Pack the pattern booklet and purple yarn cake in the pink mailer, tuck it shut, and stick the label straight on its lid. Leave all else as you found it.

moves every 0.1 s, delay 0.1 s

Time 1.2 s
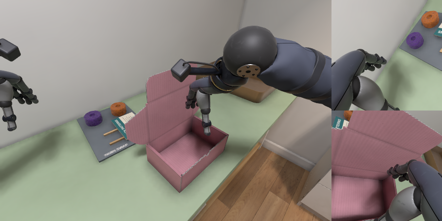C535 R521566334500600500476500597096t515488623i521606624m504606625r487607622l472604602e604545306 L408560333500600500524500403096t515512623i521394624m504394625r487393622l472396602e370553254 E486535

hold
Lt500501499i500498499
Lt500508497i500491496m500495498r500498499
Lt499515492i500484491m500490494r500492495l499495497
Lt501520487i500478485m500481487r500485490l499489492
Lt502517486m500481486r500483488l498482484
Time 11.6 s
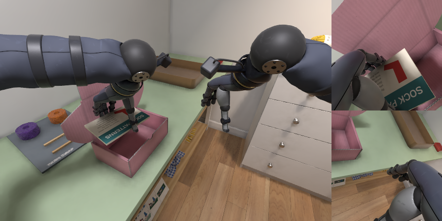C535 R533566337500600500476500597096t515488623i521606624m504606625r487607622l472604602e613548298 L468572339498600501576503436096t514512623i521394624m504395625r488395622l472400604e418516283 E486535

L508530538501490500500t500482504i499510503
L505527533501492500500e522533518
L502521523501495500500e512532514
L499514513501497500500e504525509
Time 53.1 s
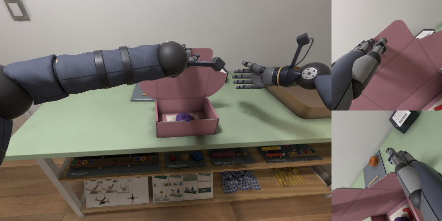C537 R561560386404511527529543585029t556604574i527643597m505653603r483645597l460621588e623567279 L515560376510588547484548414036t555396574i527353591m504338591r482347586l461379588e429535307 E497536

L501537481489499501500i500507506m500513517r499513517
Rt500500501 L501536481i500504505m500514517r499514518
L501525479491500500500i500498500m500511512r500513514
L501520476491500500500i500499501m500509509
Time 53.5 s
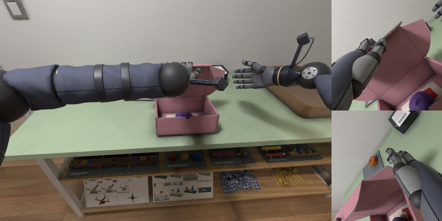C537 R561560386404511527529544585029t556604574i527643597m505653603r483645597l460621588e623567278 L516569367509589544484545412029t555396574i527358595m505346602r482354596l461379588e427537306 E497536

L501519478490500500500i500501502m500507506r500508507
L501517482490500499500i500501502m499506505r500505505e499501500
Re501496499 L501512485491500499500r500502502e499501500
L500504484493500500500m499502502r501500500e500500500
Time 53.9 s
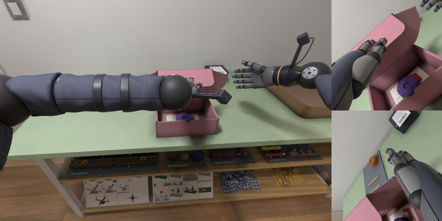C537 R561560386404511527529544585029t555604575i527643597m505653603r483645597l460621588e623567278 L516578357510594534484535408026t555396574i527357596m505354609r482364607l461379588e427539307 E497536

L499497479495500500500m499501501r501498498e498494498
L497489473m499500500r500495495
L493483467m500493494r500494494
L487481469498498497500m500492492r500494493
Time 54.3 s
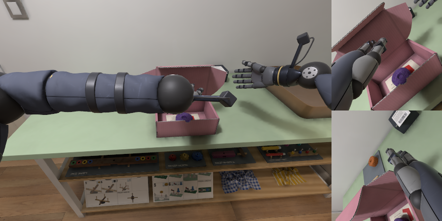C537 R561560386404511527529544585029t555604575i527643597m505653603r483645597l460621588e623566278 L516577347510595528484529406026t555396574i527356597m504355610r483363606l461379588e425537306 E497536

L482482478497496492500r500495494
L480486491496494486500m500497496
L480491504494492480500m500497496e467514492
L480495512493491476500m500497496r500499499e466520491
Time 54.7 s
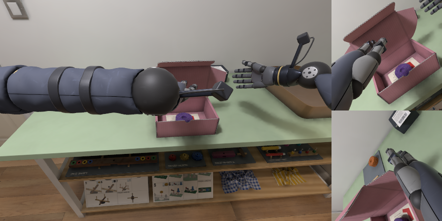C537 R561560386404511527529544585029t555604575i527643597m505653603r483645597l460621588e623566278 L509569338521594525493527404028t555396574i527356597m504349606r483356598l461379587e416536303 E497536

L480496514494490475500
L480496514494490476500
L481496514494490476500
L481496514494490475500l499498497
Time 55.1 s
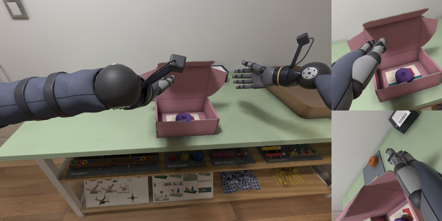C537 R561560386404511527529544585029t555604575i527643597m505653603r483645597l460621588e624566278 L503567342547585522513518402028t555396574i527356597m504349606r483355597l461379587e402546299 E497536

L481497514494490475500e477523486
L481497514494490475500e480520486
L482497513494490475500
L483497513494490476500
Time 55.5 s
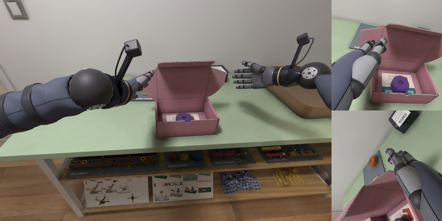C537 R561560386404511527529544585029t555604575i527643597m505653603r483645597l460621588e624566278 L495564350575561524533497406028t555396574i527356597m504349606r483355597l460379587e392556293 E497536

L483497513494490476500
L482498513494490475500
L482498513494490475500
L484498518495491479500e496514493
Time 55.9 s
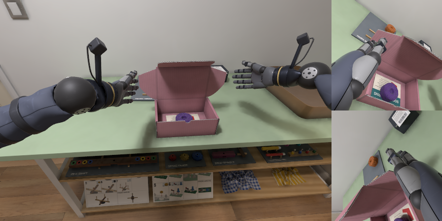C537 R561560386404511527529544585029t555604575i527643597m505653603r483645597l460621588e623566278 L487562356589533532542474413028t555396574i527356597m504349606r483355597l460379587e386566287 E497536

L485498526496493484500e499509497
L487499533497495489500e503505502
L489500539
L491500537500499498500
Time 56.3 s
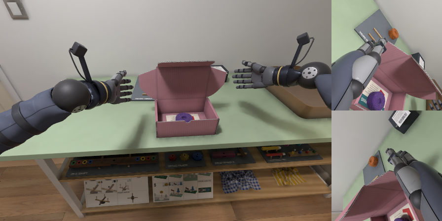C537 R561560386404511527529544585029t555604575i527643597m505653603r483645597l460621588e623566278 L481561367591512541542457420028t555396574i527356597m504349606r483355597l460379587e385571285 E497536

L493499527
L496499515
L498499506
hold
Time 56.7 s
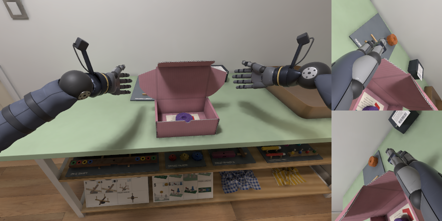C537 R561560386404511527529544585029t555604575i527643597m505653603r483645597l460621588e623566278 L478560379591510541541456420028t555396574i527356597m504349606r483355597l460379587e389570288 E497536

hold
hold
R497500507 L502500507
R494500515 L503500515
R488500526 L505501527
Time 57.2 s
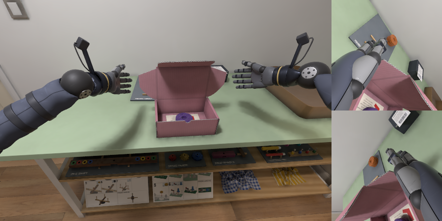C537 R561560387404511527529544585029t555604575i527643597m505653603r483645597l460621588e623566279 L478560381590510541542456420028t555396574i527356597m504349606r483355597l460379587e390570290 E497536

R484500534 L508501536e522493518
R480500534 L512500536
R479500528 L515499531
R479500517 L518499521l500497497
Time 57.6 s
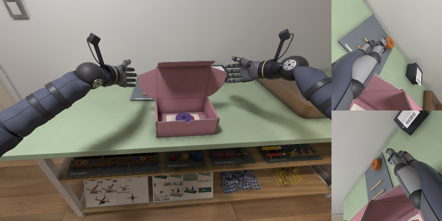C537 R554560400404511526528544585029t555604575i527643597m505653602r483645597l460621588e612566291 L482560395591510541541456420028t555396574i527356597m504349606r483355597l460378587e399568296 E497536

R480499507 L519500510
R484500499 L516500501
R488501494 L512500496
R491501491 L510501493
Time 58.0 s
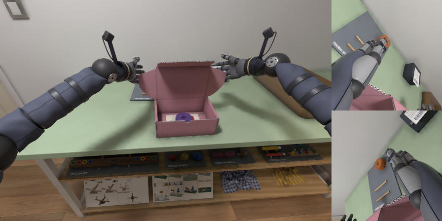C537 R546560405404511526529543585029t555604575i527643597m505653602r483645597l460621587e607566296 L489561401590511541542456420028t555396574i527356597m504349606r483355597l460376584e407568301 E497536

R490501490l500501498 L511501491
R492501489500501501500l500502497 L510501490
R491501487l499502496e509496492 L512501487500499499500l499502502e498501499
R489501484499503502500l499502495 L514500484500497498500l499503503
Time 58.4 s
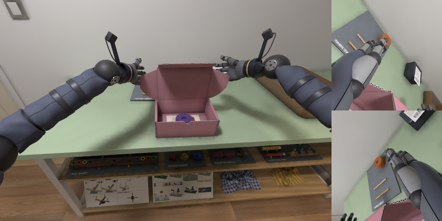C537 R544561401405512527530543585029t555604575i527643597m505653602r483645597l461621588e610566294 L491561398590512542543457421028t555396574i527356597m504349606r483355597l460374582e407569301 E497536

R489501482499505502500 L516500483500496498500l499503503
R487501481500506501500l500501496 L518501483500495498500l500504504
R483502482500506501500 L521501484500493498500
R480501484500506501500 L523500487500494498500l500503504
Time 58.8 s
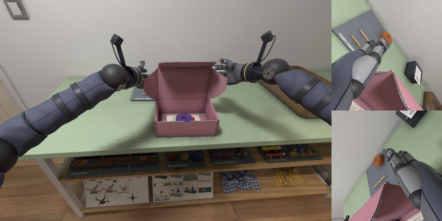C537 R540561394407512533535543583029t555604575i527643597m505653602r483645597l460623583e615563289 L496561391587512547547457423028t555396574i527356597m504349606r483355597l460377585e408570301 E497536

R479500486500505501500 L524500489500496499500l500501502
R482501486 L521501489500497499500e519515504
R486502485500501501500l500500501 L516502488e517522501
R491505482l499499503 L511504484l500502501e511523498
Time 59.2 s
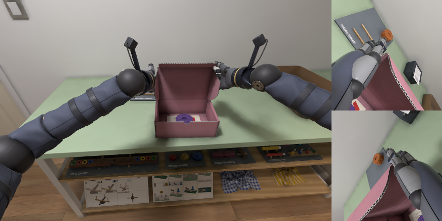C537 R532561388409512540541543580029t555604575i527643597m505653602r483645597l461625580e615563288 L505561386584512554553457427028t555396574i527356597m504349606r483355597l460377586e415574303 E497536

R496507480 L507506480m500499498r500500501l499502502e506524495
R498509479r500499502l497496505 L506508478m500498497e505525493
R499511479 L506511479m500498496l499503503e506527492
R499514481r499499502l496496506 L506513481m499497496r499500500l498503503e506527491
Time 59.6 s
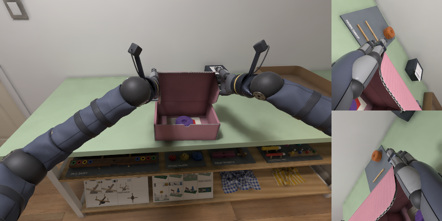C537 R531563380410512541542542580029t555604575i527643597m505653602r483645597l462627579e619564285 L507564378583512554554457427029t555396574i527356597m505349605r483354596l461377584e418584302 E497536

R498516482498498501500r499499501l496495506 L505515482499502499500m499497495r498502502e502520492
R498516484498496497500r498499500l496495506 L505516485498504503500t503500500m499497495
R497518487497494493500r497498502l496494507 L504517488496506508500m498498495r498501501
R497517491496491488500l497494507 L504516491494509513500r498501501
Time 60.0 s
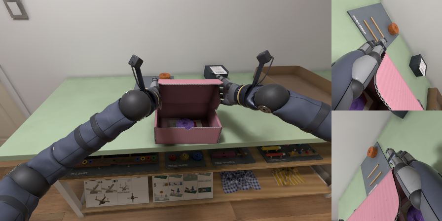C537 R532569372409516539542541581029t555604575i527643597m505653602r484646596l460625582e622565280 L508569371584515553554458427029t556396574i527356597m506347603r483354597l460378586e418591299 E497536

R497518493495488483500t499501500l498494507 L504517493493512517500t497499501m499499497r499501501
R496520494495487480500r497498502l500495505 L505519494492513519500m500500501r501501501
R495522495496487479500t495501502r500500501l501500500e493489510 L506519496492513521500t494500504m501502504r501500500l501500500
R494522494497486479500t493501503r501501499l502503497e492490511 L508519494494515522500t494500505m501501502l501498498
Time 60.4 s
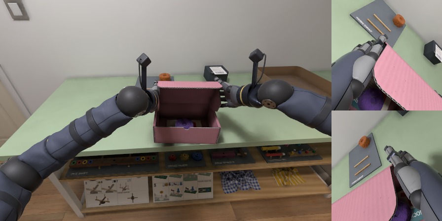C537 R533574369411536528541535584030t561603572i527643597m505653602r481644598l457619589e623561281 L508575368584535542553464423029t559395570i527356597m504346599r481355598l459379587e415585301 E497536

R493521494498485478500t496499504l502504495e492491512 L509518492496517522500t497503507
R493520493500484478500t499498504 L509518490497517522500t502505508
R494518492503485478500t503497504 L508516490500516522500t506506509
R493521491506486479500t504497503l500501499 L510518488503516522500t508508512e504485505
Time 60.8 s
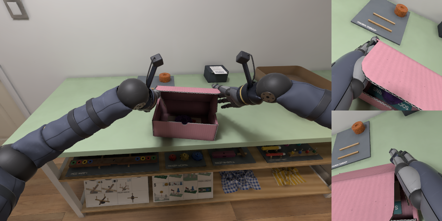C537 R536582366424564513535523591026t549606573i527643597m505653602r482645597l460622586e622557282 L505583365573564525550476416022t544389566i527356597m505347602r482355598l460377585e414577302 E497536

R492524492507488481500 L511521488505515521500t511509513
R491525493507489483500t505497502 L513521489506514518500t513510513
R498521496507492485500t506497501m499501499 L504516495506509516500t511509509
R499508499504494490500t505498500m499499501 L500505498503508512500t511510509
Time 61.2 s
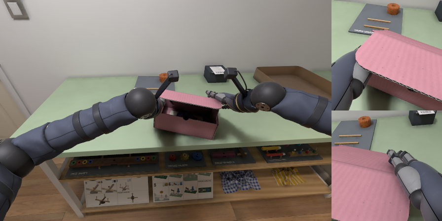C537 R536590363441580512525504597030t553604576i527643597m505655601r480646596l460623585e621558282 L505591361557579522541495409026t547393574i527356597m505346602r482355598l460377585e414575303 E497536

R500496504500495494500t505498500r504498502 L499494502499506508500t513510507
R501481511495496495500t503499499m500497503r505498502 L498481509494505506500t514509506
R504469515492497495500t501500499m500499501r505499501 L494468514491504504500t514506500
R503465516491496496500r504500500 L492463512491504504500t511506501e506469506
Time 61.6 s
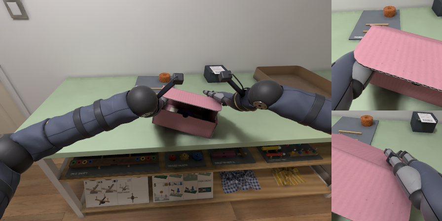C537 R538589364449585510520501598031t558602576i527643597m504653602r480644598l460623585e620556284 L504589362550585518535499406034t554401582i527356597m505346601r482355598l460377585e415571304 E497536

R502469517491494496500t498502499r500501500 L493465507493504505500t505500497
R497481516493489496500t498502499r499501499 L499474496499507507500t495494494
R491496515495484496500t498502499 L505485484504511510500t492492493
R486508514497480496500 L510492474509514512500t496495495
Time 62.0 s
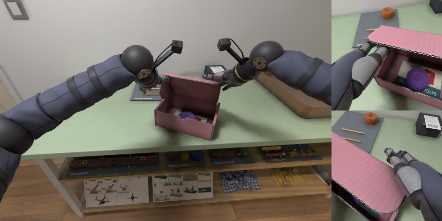C537 R538577371454588493510513599030t557603575i527643597m504653602r483645598l460623585e612549292 L502575364544590507528493404036t563403579i527356596m505346601r482355598l460377585e418559306 E497536

R483514513497478497500t501500500e475503520 L513496467512516513500t496497498
R482517513497477497500t501500500 L514499465512517513500t498499500
R481519513498477496500 L513499465512516513500t497498500e501490500
R481518512498478496500t498501500 L512499466512516513500t499499500e502487500
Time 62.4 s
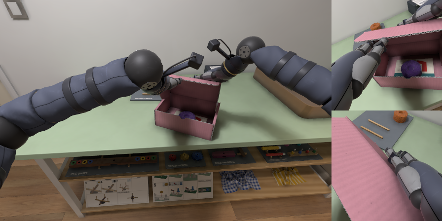C537 R532580376462590477483518597030t557603574i527643597m504653602r482645597l460623585e600551301 L505573353530595512508510401030t557397575i527356597m505346601r482355598l460377585e417555306 E497536

R483516510498480497500t499500500 L512499469510515512500e502487500
R487512508499485498500 L509499476508511508500t501500500e504491500
R492508505499490498500t500499501 L506499485505507505500e503497501
R497503502 L503500492502504503500e503499501
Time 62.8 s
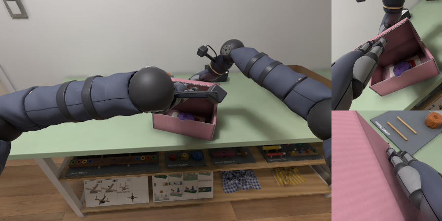C537 R525587381477590463452523585029t555604574i527643597m504653602r482645597l460623585e585553309 L510572338516596524481527406029t556396575i527357597m505347602r482355598l460377585e418549306 E497536

R499502500t499500501 Le500499500
Lt498499500
hold
R500500500
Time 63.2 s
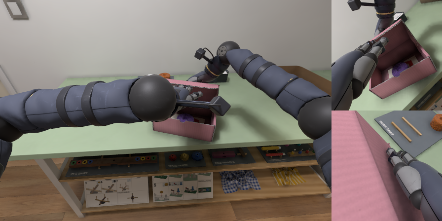C537 R524589381479590461450524583029t555604574i527643597m504653602r482645597l460623585e582553310 L511573336514596526477528407030t557397575i527357597m505347602r482355598l460377585e419550306 E497536

Rt500499501 Lt501500500m499500500
R500501499500501500500 L498499502500501500500
R501502498500503500500t501499501 L495499506500504500500
R502505496501508499500 L491499511500508500500t499500500
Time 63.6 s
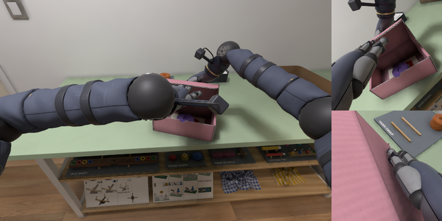C537 R524589381478590462451524584029t555604574i527643597m504653602r482645597l460623585e583553310 L510572337514596525475528407029t557397574i527357597m504348603r482355598l460377585e418550306 E497536

R502507493501513499500t502499501 L485499517500513500500t498499500m500499499
R502508491500516500500t499500501 L482499519500516500500t498499500m500498498
R502509491500516500500t499500501 L481499520500516499500t500499500
R502508492501513500500 L484501516500514499500t499500500
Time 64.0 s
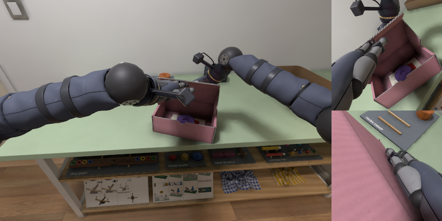C537 R525592379472590468469523592029t556604575i527643597m504653602r482645597l460623585e591554307 L504572344519596522457528414029t556396574i527357597m504347603r482355598l460377585e408553302 E497536

R501506494501509500500 L488504509501509499500t501500500
R500504496500505500500 L493507502501505499500t499500500
R500503498 L497510497500502500500m500498497
R500502499t500500499 L498512494
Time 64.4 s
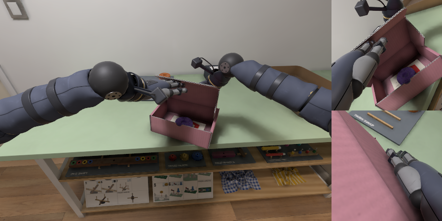C537 R525594377468590472480523595029t555604575i527643597m504653602r482645597l460623585e596555304 L500574347522595520447529420029t556396574i527357597m504347602r482355598l460377585e401557299 E497536

R500502498 L498512493499500500500
R499502498t501500499 L499512494t501500500m500500501
R499502498t499501500 L499512494e495503497
R499502498501500500500t500501500 L498513494499500500500m500501502
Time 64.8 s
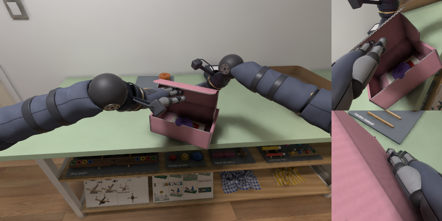C537 R525595376468590472480523595029t555604574i527643597m504653602r482645597l460623585e596555304 L499580344522596519446528421030t556396574i527357597m504345600r482355598l460377585e399560297 E497536

Rt500501500 L498515496
R500502499502500499500t501500500 L500518499499500501500
R499503499503500499500t502499500 L501521503498500501500
R499504499505500499500t499500500 L502522505
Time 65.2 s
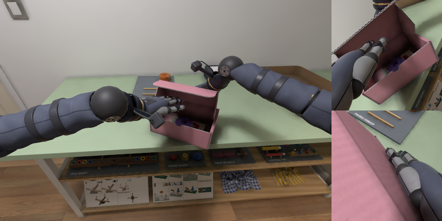C537 R525596376469591474481521596029t556604574i527643597m504653602r482645597l460623585e597555304 L499587343522596518446527420030t556396574i527357597m504346602r482355598l460377585e398563296 E497536

R500507499508500498500t501500500 L502523505
R500509499511500497500t499500500e510500494 L501522504
R500512499514500496500e511499493 L500522501
R500513500516500495500 L499520497
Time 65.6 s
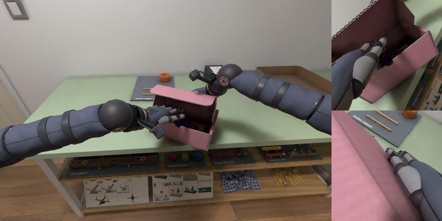C537 R525600376472595487481508598029t556604574i527643597m504653602r482645597l460623585e600556302 L499598345521596516446526420030t556396574i527357597m504346602r482355598l460377585e398569296 E497536

R500514500517500495500 L498518493
R500513500516500496500t499500500 L496513488
R500513501513500497500t501500501 L494508482
R501512502512500497500 L491501479m500503503e488499491
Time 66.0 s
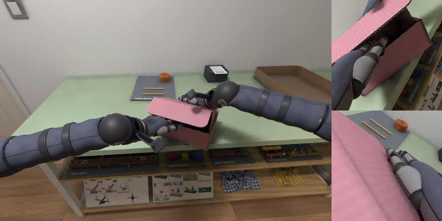C537 R525604377478597510481485597029t555604574i527643597m504653602r482645597l460623585e604557299 L498604341521596517446526420030t556396574i527357597m504346602r482355598l460377585e397573294 E497536

R502513503513500496500 L487494479e486493490
R503515504514500495500t498501500 L484488483m500502501
R503517505516501495500t498501500 L482484488m500499498
R503517506516501496500 L480482494m500497496
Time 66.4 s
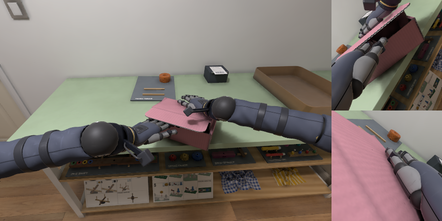C537 R526608379484594530479467592029t557604574i527643597m504653602r482645597l460623585e606562298 L492601333522596517446526420028t556396574i527357597m504350606r482355598l460377585e390572290 E497536

R503516506514500497500t498501500 L480480499m500496495
R503511505510500498500 L481480503
R503503503505500499500t500499501 L483481506
R502491502t500499501 L485484508
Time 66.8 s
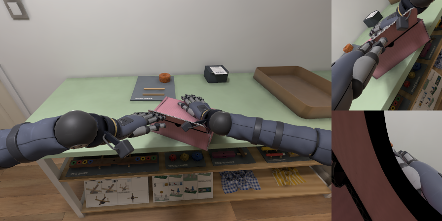C537 R526611381488588545478453586028t555605574i527643597m504653602r482645597l460623585e606569296 L483593332521596516446526420027t556396574i527357597m505350605r482355598l460377585e383567284 E497536

R502479501499500500500 L487487508m499495495
R501475500498500501500e502482501 L490490506m499496496
R501479500499500501500 L493494504m500499499
R500487500499500501500 L496497502
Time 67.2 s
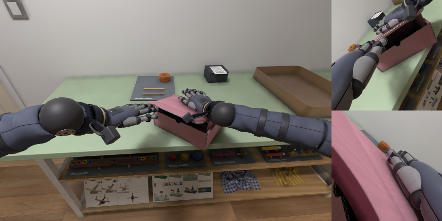C537 R526602381487589543478455587029t555604575i527643597m504653602r482645597l460623585e607565296 L478588335521596517446526420030t556396574i527357597m504345600r482355598l460377585e380563280 E497536

Lm500501502
hold
L500500500
hold
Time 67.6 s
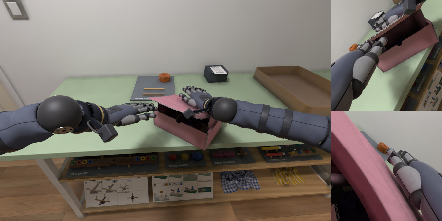C537 R526600381487590542478456587029t555604575i527643597m504653602r482645597l460623585e607563296 L477587335521596517446526420030t556396574i527357597m504346602r482355598l460377585e379563280 E497536

R500497499 L497499500
R501494499 L493499501
R503488499 L486498502
R504481497 L478498503
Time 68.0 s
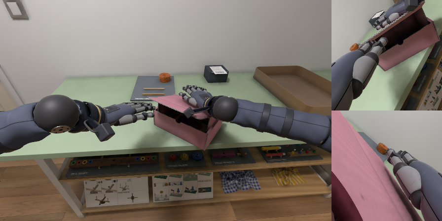C537 R527598381487590542478456587029t555604575i527643597m504653602r482645597l460623585e607562296 L475587335521596517446526420030t556396574i527357597m504346602r482355598l460377585e378563279 E497536

R505475496 L475497504497499498500
R506474496 L478495506494497496500
R509475493 L484493510490495493500e496494494
R515476487 L490491514485493490500
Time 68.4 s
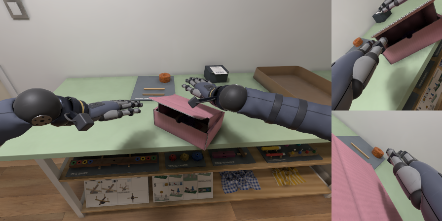C537 R529588379487590542478456587029t555604575i527643597m504653602r482645597l460623585e610558295 L465585338525596511450523417030t556396574i527357597m504346602r482355598l460377585e373562272 E497536

R523477481e521487479 L494490515482492488500
R529479474e525487472 L497491514481492487500
R533483470499499499500 L497491514481491487500
R536488470498497499500 L496491514481491487500
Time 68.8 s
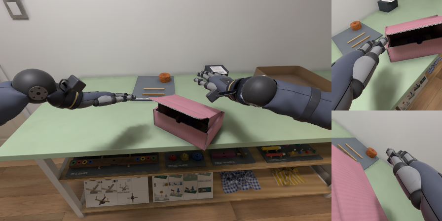C537 R540578370487590543478456587029t555604575i527643597m504653602r482645597l460623585e618552286 L463581343543590489463506407030t556396574i527357597m504346602r482355598l460377585e375561274 E497536

R538495472497494499500 L497491515481491486500
R539505473496490498500 L498493515481491487500
R540511475494487496500 L501496516481491488500
R541514476493486496500 L506498517481491488500e511501513
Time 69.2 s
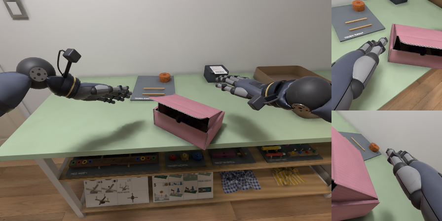C537 R556578357485592537467460586029t555604575i527643597m504653602r482645597l460623585e630552267 L463577349562573472475484404030t556396574i527356597m504346602r482355598l460377585e378562278 E497536

R540516477494486497500 L511501518480491488500e514500516
R538518478494485497500 L514503519480491489500e517503518
R533523483493485496500 L516506519480491490500
R526529489493485495500 L517507519481491490500
